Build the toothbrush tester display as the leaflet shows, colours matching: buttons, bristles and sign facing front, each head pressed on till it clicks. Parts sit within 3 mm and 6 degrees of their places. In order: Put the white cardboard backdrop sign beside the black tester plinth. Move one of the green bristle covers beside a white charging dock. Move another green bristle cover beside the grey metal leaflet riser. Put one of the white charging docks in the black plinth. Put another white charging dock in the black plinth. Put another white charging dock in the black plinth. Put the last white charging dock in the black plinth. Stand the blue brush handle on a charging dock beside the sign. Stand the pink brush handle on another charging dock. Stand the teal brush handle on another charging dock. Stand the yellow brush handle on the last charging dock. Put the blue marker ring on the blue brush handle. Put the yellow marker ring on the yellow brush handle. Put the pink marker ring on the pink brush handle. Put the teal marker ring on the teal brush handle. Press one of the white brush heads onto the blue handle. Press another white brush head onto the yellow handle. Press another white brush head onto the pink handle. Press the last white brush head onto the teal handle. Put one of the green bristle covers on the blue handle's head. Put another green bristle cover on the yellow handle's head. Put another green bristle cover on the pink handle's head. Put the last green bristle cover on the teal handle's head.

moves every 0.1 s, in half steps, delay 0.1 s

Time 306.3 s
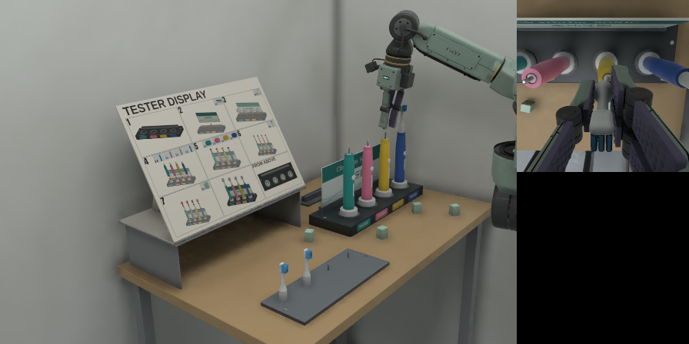C518 R581586610487599511567500574014e662569571

hold
hold
hold
hold
R500506500498500502500
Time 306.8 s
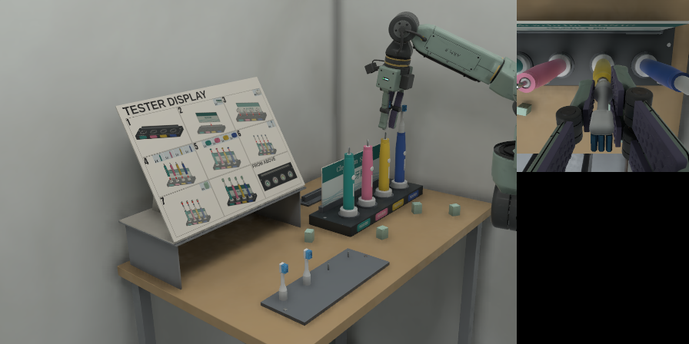C518 R581587611487598512567500574014e662569571

R500510500496500502500e508498496
R502516500496500502500e512494491
R502516500e511490489
R500518500e510500494
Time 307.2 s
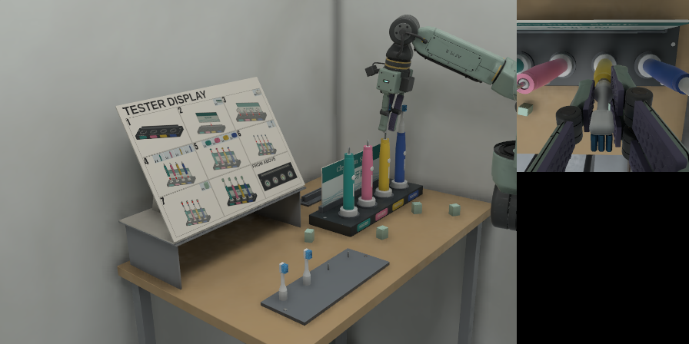C518 R581589611486599510567502574014e663569571

R500516500e506502498
R500514500
hold
hold
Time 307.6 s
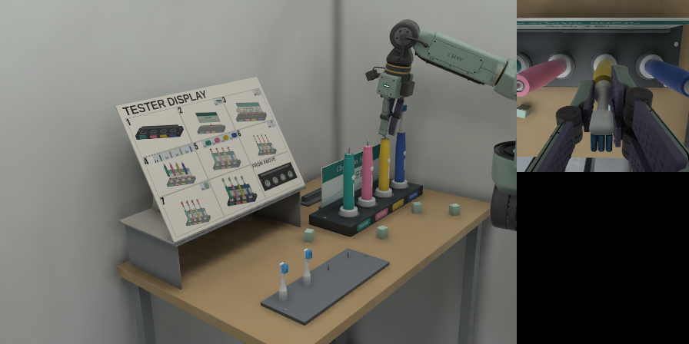C518 R581592611486598510567502574014e664569570

hold
R500508502
R500514502
R500518500
R500522500
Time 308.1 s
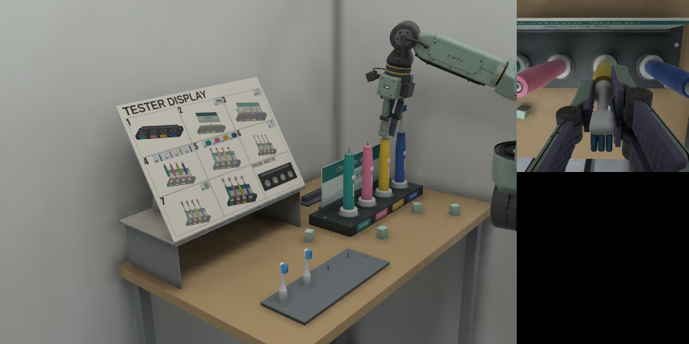C518 R581592611486598510567502574014e664569570

hold
hold
R500508502
R500502502
R498498502
